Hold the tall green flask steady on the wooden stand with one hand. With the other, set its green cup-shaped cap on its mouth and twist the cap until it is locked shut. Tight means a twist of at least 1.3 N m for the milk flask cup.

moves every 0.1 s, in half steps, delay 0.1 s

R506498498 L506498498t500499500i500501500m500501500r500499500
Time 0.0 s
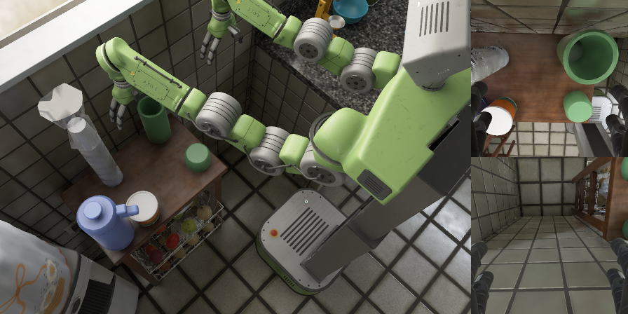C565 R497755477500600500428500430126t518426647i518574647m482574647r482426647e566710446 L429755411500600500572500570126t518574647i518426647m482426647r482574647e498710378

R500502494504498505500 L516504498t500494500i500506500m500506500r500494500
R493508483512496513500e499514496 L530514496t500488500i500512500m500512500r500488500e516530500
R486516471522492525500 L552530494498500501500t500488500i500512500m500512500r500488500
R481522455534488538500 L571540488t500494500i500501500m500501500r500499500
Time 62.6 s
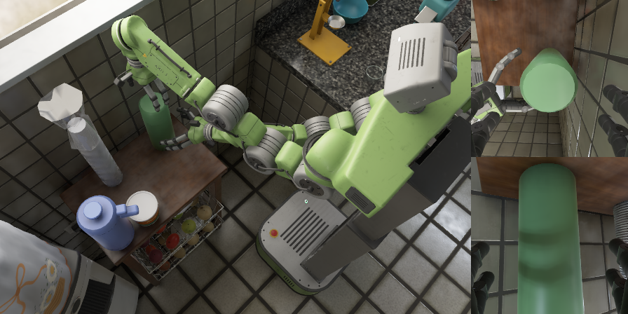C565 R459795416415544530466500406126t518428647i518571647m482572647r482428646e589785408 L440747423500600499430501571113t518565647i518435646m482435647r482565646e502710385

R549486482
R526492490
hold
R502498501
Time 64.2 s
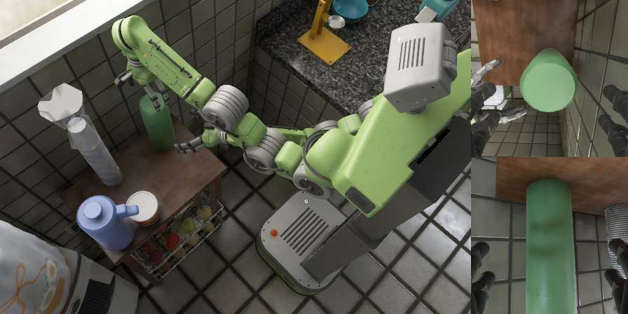C565 R467793413415544531466500406126t518428647i518571647m482571647r482428646e593787407 L440747423500600499430500571113t518565647i518435646m482435647r482565646e502710385

hold
hold
hold
hold
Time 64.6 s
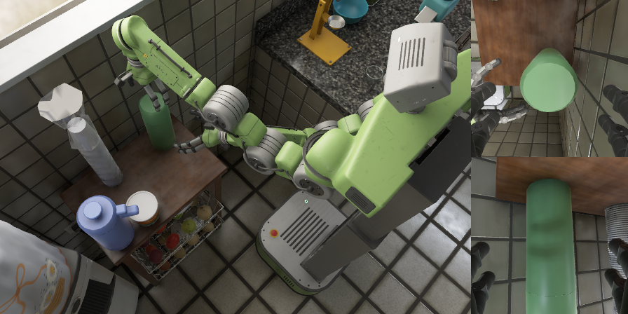C565 R467793413415544531466500406126t518428647i518571647m482571647r482428646e593787407 L440747423500600499430500571113t518565647i518435646m482435647r482565646e502710385

done
